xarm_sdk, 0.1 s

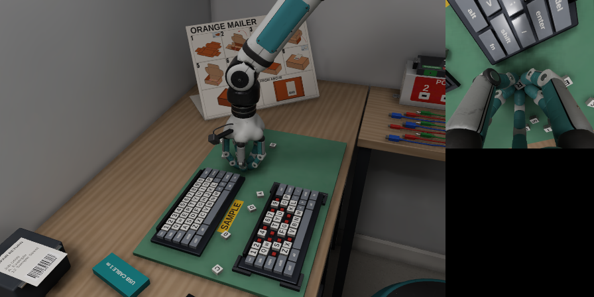R 648 170 25, -1 0 -100, 29 -96 0, 17, tips 0 -16 147, 15 -5 147, 9 13 146, -10 13 147, -15 -5 147. Camera 269 909 625, 43 -71 -55, -87 -49 -4
arm.set_servo_cartesian([648.4, 170.0, 24.8, 180.0, 0.4, 17.0])
arm.set_gripper_position(89)
arm.move_thumb(0.0, -16.4, 146.6)
arm.move_index(15.4, -5.1, 146.5)
arm.move_middle(9.1, 13.2, 146.4)
arm.move_ring(-9.8, 13.1, 146.6)
arm.move_little(-15.3, -4.7, 146.6)

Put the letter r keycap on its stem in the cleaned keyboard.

arm.set_servo_cartesian([648.3, 170.5, 34.0, 180.0, 0.4, 17.0])
arm.set_gripper_position(77)
arm.move_thumb(0.0, -15.9, 146.5)
arm.move_index(14.7, -4.8, 146.4)
arm.move_middle(8.6, 11.8, 145.9)
arm.move_ring(-9.1, 12.4, 145.8)
arm.move_little(-13.9, -4.3, 146.1)
